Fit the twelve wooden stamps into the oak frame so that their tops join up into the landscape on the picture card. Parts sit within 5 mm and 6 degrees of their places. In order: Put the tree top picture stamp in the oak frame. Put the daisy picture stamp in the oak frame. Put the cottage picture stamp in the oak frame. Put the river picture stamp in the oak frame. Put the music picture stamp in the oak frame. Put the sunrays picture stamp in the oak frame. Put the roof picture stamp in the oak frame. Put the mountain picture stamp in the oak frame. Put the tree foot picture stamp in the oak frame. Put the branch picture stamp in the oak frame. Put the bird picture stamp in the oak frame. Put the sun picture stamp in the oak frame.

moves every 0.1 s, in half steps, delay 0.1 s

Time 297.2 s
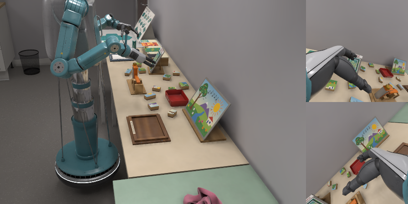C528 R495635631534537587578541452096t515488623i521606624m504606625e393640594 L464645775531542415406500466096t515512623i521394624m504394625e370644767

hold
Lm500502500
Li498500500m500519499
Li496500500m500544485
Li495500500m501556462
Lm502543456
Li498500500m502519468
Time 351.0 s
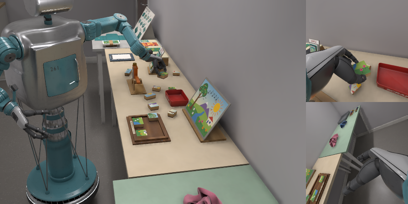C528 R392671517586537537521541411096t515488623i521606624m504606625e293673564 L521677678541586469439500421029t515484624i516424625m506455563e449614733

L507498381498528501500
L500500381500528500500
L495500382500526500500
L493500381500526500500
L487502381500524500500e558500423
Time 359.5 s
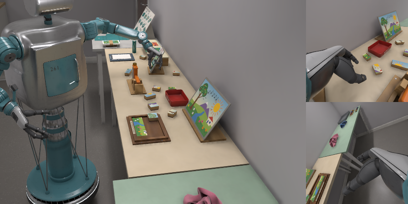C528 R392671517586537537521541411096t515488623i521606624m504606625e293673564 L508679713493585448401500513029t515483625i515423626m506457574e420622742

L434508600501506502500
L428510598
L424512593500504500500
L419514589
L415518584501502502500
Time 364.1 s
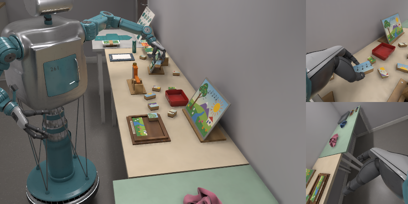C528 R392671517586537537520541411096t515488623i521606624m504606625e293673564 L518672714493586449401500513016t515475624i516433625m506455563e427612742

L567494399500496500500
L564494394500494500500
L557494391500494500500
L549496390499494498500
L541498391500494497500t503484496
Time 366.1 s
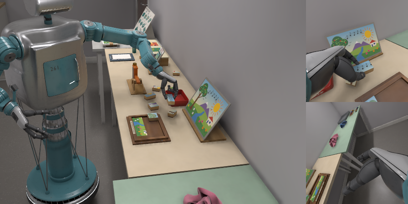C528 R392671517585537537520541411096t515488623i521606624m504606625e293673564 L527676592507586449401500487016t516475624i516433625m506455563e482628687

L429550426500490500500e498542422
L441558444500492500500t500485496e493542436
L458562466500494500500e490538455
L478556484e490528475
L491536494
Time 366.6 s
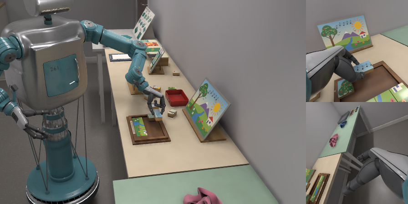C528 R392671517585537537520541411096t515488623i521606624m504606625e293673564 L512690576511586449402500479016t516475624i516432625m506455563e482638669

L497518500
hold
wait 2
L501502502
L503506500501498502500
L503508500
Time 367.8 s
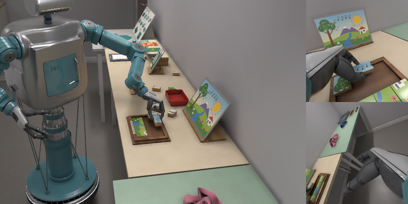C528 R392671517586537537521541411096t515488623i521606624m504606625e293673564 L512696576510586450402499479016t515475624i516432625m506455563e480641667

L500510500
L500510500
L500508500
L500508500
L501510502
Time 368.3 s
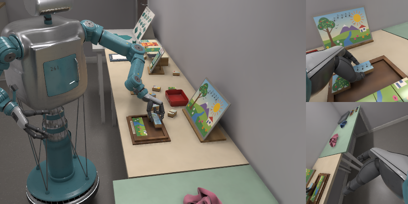C528 R392671517586537537521541411096t515488623i521606624m504606625e293673564 L512698576511586450403499478016t515475624i516432625m506455563e480643666

L502510503
L504510505
L504508505t502485496
L502506503
hold
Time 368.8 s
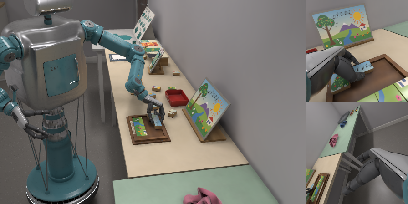C528 R392671517586536537521541411096t515488623i521606624m504606625e293673564 L512701577511586450402499478016t515475624i516433625m506455563e479644666

L501502502
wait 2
Lt501492498i501507498
Lt499500500i499500500
Lt500501500i500499500
Lt500501500i500498500
Lt500501500i500498500
Lt500502500i500497500
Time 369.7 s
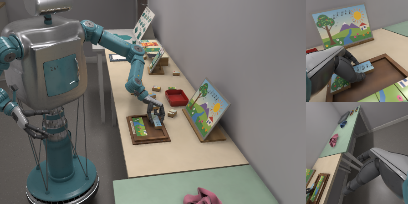C528 R392671517586536537521541411096t515488623i521606624m504606625e293673564 L512701577511586450403499478020t516478624i516431625m506455563e479644666

Lt500502500
hold
L499494498t499500500i500498500m500501503
L499484498m500500506
L504470502500504500500m500500506
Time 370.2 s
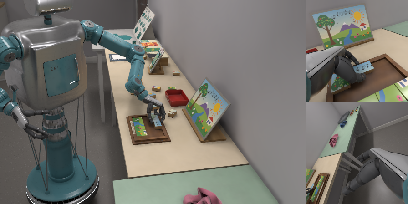C528 R392671517586536537521541411096t515488623i521606624m504606625e293673564 L512701577511586450402499478023t516480624i516428625m506456564e479644666

L513460508500508500500m500500506
L528462522500520500500t500504500i500496500m500500505e515464541
L549474543500536500500m500501505e514454567
L557484565500548500500
L552490581500552500500
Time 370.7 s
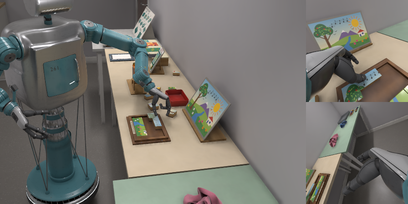C528 R392671517586536537521541411096t515488623i521606624m504606625e293673564 L520693583501586449400500497027t515483624i516424625m506457573e482636675

L536494590500550500500
L523496592498544501500
L511496586498538501500
L503498579498532501500
L498500571500528500500
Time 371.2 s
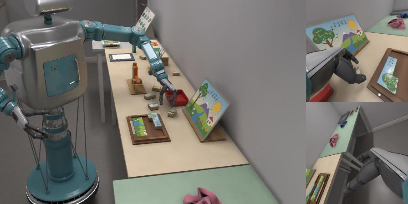C528 R392671517586536537521541411096t515488623i521606624m504606625e293673564 L526691607480586453407499538028t515483624i516423625m506457574e480625697

L494500566500526500500
L488500568500526500500
L484502576500528500500
L477502584500530500500
L470502591500530500500
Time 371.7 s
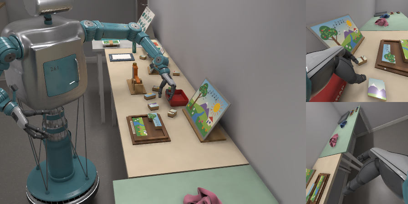C528 R392671517586536537521541411096t515488623i521606624m504606625e293673564 L523691627470586459419500559028t515483624i516423625m506457574e474622708

L466502596500532500500
L460504598498532501500
L460506591498530501500
L461506578500526500500
L466510562501520502500
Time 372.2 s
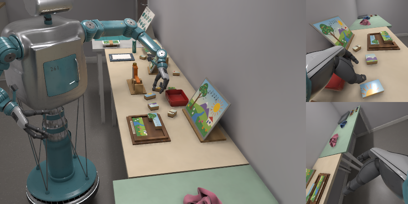C528 R392671517586536537521541411096t515488623i521606624m504606625e293673564 L513692652460586468438500579028t515483624i516423625m506457574e466618719

L472512543501514502500
L482512526501508502500
hold
hold
L500500500
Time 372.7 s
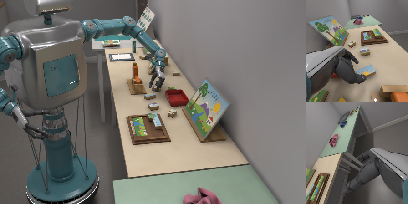C528 R392671517586536537521541411096t515488623i521606624m504606625e293673564 L507694661457586472445499584028t515483624i516423625m506457574e463616722

hold
L496504498
L491512494
L487520489
L485524489499502498500
L486524491t500497500i500502500
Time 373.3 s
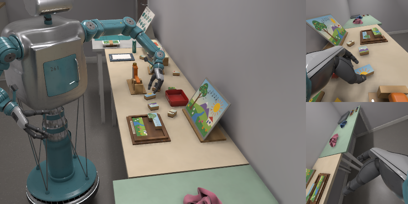C528 R392671517586536537521541411096t515488623i521606624m504606625e293673564 L505697659457586472445499584028t515483624i516423625m506457574e464617722

L490522493t500492499i500507499m500500499
L491520494t500494500i499504500m500499500
L493518498t500496500i500504500
L496512498t500498501i500503501
L499506498t500497500i500504500
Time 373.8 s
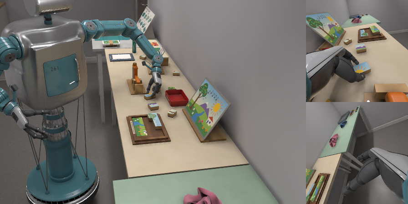C528 R392671517586537537521541411096t515488623i521606624m504606625e293673564 L503703658457586472446500584020t515477624i515428625m506456574e464619721

Lt500496500i500505500
Lt500497499i500504499
Lt500492498i501509498m500500498
Lt501486496i502515496m500500497
Lt501485496i502515496m500500497
L500484500t501485497i502515496m500500497
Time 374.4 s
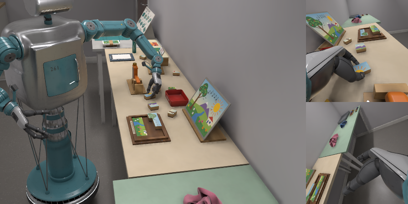C528 R392671517586537537521541411096t515488623i521606624m504606625e293673564 L503703658457586472446500584016t515475624i515432625m507456572e464619721

L500458500m500500497
L505444479500498500500m500500497
L508448442500494500500m500500497
L511462410500486500500
L513478392500480500500m500500497
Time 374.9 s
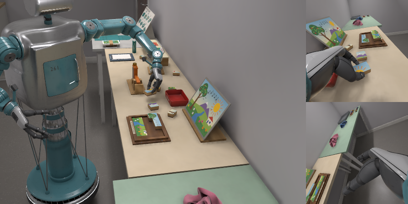C528 R392671517586537537521541411096t515488623i521606624m504606625e293673564 L504693650458586471443500582016t515474624i516432625m507456568e463616722

L515488388500476500500
L513494392498474501500m500500497e534520458
L511496400498474501500e534514455
L510496409499474498500e531508458
L507498415500472500500t502485496m500499498
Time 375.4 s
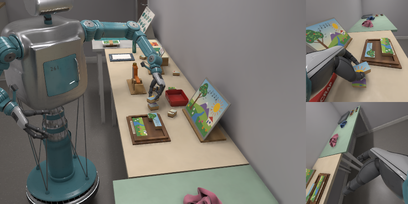C528 R392671517585537537521541411096t515488623i521606624m504606625e293673564 L508690621465586463426499568016t515474624i516432625m507456564e471621713

L507498418500472500500
L509500414500470500500
L510500406500464500500
L513500399499458498500
L514500393499452498500
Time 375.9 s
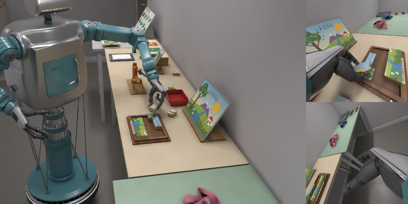C528 R392671517585537537520541411096t515488623i521606624m504606625e293673564 L510690596476586454411499545016t515474624i516432625m507455562e479626698

L514502391499448498500
L513506389500446500500
L510508396502446499500
L508510410502450499500e487530371
L505510429502458499500e481518393
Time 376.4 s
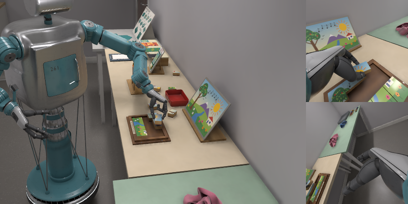C528 R393671517585537537520541411096t515488623i521606624m504606625e293673564 L514691567500586448400500500016t515474624i516432625m507455562e481640668

L503514450502468499500e479514417
L502514472500480500500
hold
hold
L501502502502498499500
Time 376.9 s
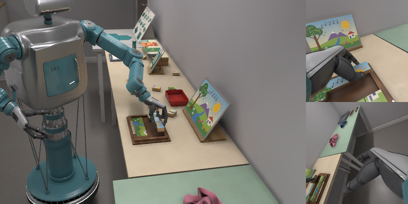C528 R392671517585537537521541411096t515488623i521606624m504606625e293673564 L515693557510586449402500480016t515474624i516432625m507455562e477644649

hold
hold
L501502502
L503506500
L503510498
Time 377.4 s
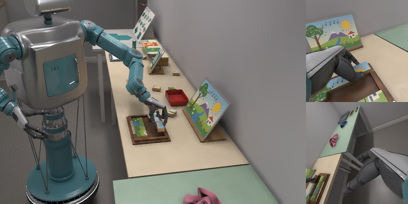C528 R392671517586537537521541411096t515488623i521606624m504606625e293673564 L515694558511586450402500479016t515474624i516432625m507455562e477644649

L500510497
L500510500
L501510502
L500510500
L500508500
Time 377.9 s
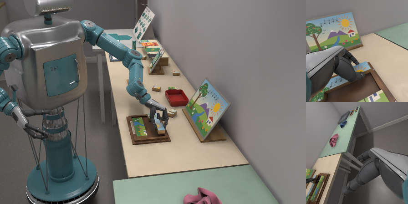C528 R392671517586537537521541411096t515488623i521606624m504606625e293673564 L516696557511586450402500479016t515474624i516432625m507455562e476645648

L500508500
L500510500
L500510500
L500508500
L500508500
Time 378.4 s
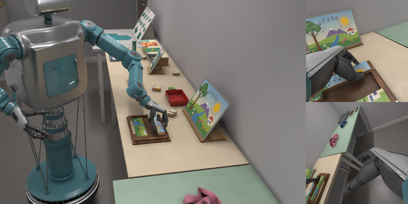C528 R392671517586537537521541411096t515488623i521606624m504606625e293673564 L516699557511586450402500479016t515474624i516432625m507455562e475646648

L503510500
L504510502
L503510500
L501508502
hold
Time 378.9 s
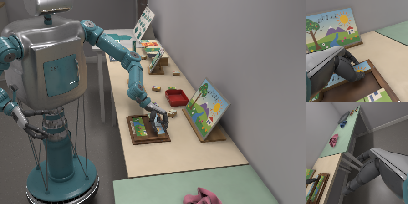C528 R392671517586536537521541411096t515488623i521606624m504606625e293673564 L516701557511586450402500480016t516474624i516432625m507455562e475647647

hold
Lt500492498i501508498
Lt500499500i500501500
Lt500501500i500499500
Lt500501500i500498500
Lt500501500i500498500
Lt500502500i500497500
Lt500503500
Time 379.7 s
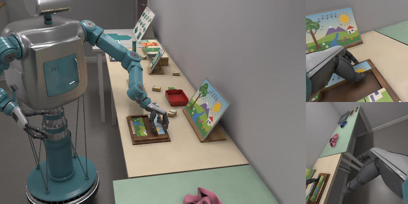C528 R392671517586536537521541411096t515488623i521606624m504606625e293673564 L516702558511586450402500479020t516477625i516429625m507455562e475647647

hold
Lm500501502
Lm500502507
L499494498t499500500m500501508
L500484500m500501507
L505474506500498500500m500500505
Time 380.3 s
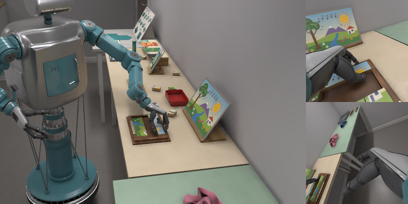C528 R392671517586536537521541411096t515488623i521606624m504606625e293673564 L516701557511586450402500479023t516480624i516427625m507457568e475647647

L512464516502494499500m500500504e514480512
L523464538503488500500t500504500i500496500e518476524
L540472568506480501500e518482539
L550482592507472502500t500503500e517486550
L553488603507470502500e515488554
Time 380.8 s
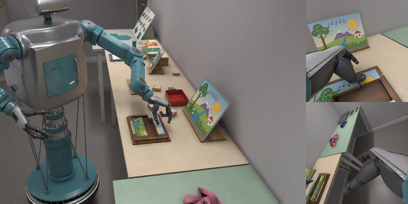C528 R392671517586536537521541411096t515488623i521606624m504606625e293673564 L521693566515587453404501471027t515482624i516424625m507457574e478643653

L551490607507470502500e513488555
L547494609508470504500e510488555
L546494610508470504500e507486554
L544494611508470504500e505486554
L541496614508472504500e503486555
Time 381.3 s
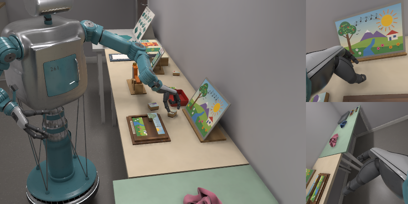C528 R392671517586536537521541411096t515488623i521606624m504606625e293673564 L535691595525590464416501445028t515483624i516423625m507457574e481639668

L538498613506472505500e500486554
L537498614506472505500e497484554
L533498617505472504500e495484554
L532498618504472505500e492484553
L529498618505474506500e492482550
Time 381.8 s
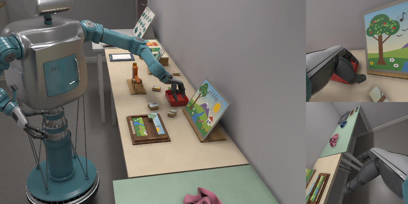C528 R392671517586536537521541411096t515488623i521606624m504606625e293673564 L545690627529593476434501425028t515483624i516423625m507457574e481635684

L526498617505476506500
L522498618504476505500
L520498619504474505500
L519500620504476505500
L516500620504478505500
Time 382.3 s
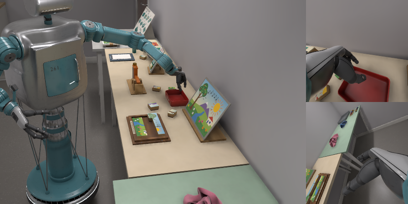C528 R392671517586536537521541411096t515488623i521606624m504606625e293673564 L552690660528595486453501412028t515483624i516423625m507457574e478631697

L511500621502478506500
L508500623502478506500
L505500622501480504500
L502500622501480504500
L498500623501482504500
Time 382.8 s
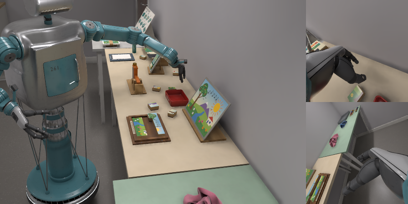C528 R392671517586536537521541411096t515488623i521606624m504606625e293673564 L555690693526596493472500404028t515483624i516423625m507457574e474626707

L494500621501482504500
L490502621501484504500
L486504619501486504500
L481504620501486502500
L478504613501488502500
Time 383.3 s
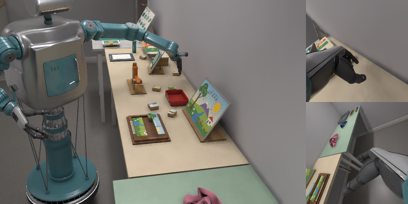C528 R392671517586536537521541411096t515488623i521606624m504606625e293673564 L553690726522598497487499401028t515483624i516423625m507457574e469623715

L474504600501490502500
L475508580501494502500
L481510559
L487510537500498500500
L495504516
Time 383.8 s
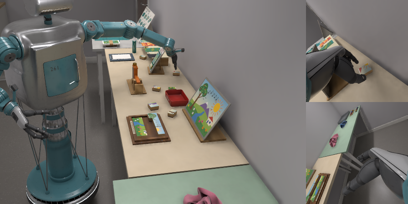C528 R392671517586536537521541411096t515488623i521606624m504606625e293673564 L547692750521598499495500400028t515483624i516423625m507457574e466621719

hold
L500500500
hold
L502504499
L504514499
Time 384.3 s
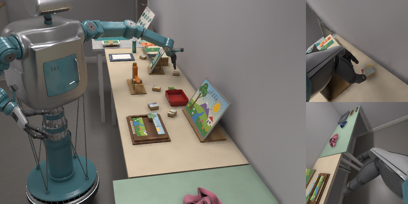C528 R392671517586536537521541411096t515488623i521606624m504606625e293673564 L546693753521598499495500400028t515483624i516423625m507457574e466621719

L509522499
L510528497501500502500
L509528499t500497500i500501500
L506526498t500492499i500506499m500500499
L504522499t500495500i500504500m500500501
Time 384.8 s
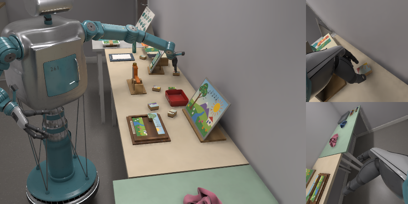C528 R392671517585537537521541411096t515488623i521606624m504606625e293673564 L548699752520598499496500400027t515482624i516424625m507457574e469627714

L504520499t500495500i500504500
L503514500t500497500i500503500
Lt500497500i500504500
L498502501t500497500i500504500
Lt500499500i500501500
